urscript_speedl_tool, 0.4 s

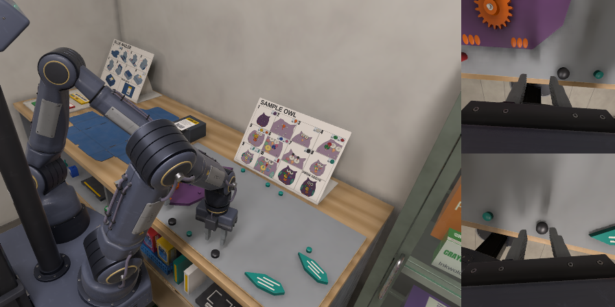R 3 727 646, 0 100 1, 93 0 -37, 38. L -184 718 802, -1 100 0, 74 1 -67, 38. Base. Camera 799, 4 55 84, 100 -7 0

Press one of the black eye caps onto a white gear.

speedl(in_tool([-0.021, 0.015, 0.049, 0.00, 0.00, 0.00]), a=5) # right
rq_move(168) # right
speedl(in_tool([-0.014, 0.123, 0.071, 0.01, 0.00, 0.00]), a=5) # left
rq_move(166) # left
set_base([0.000, 0.000, 0.000])
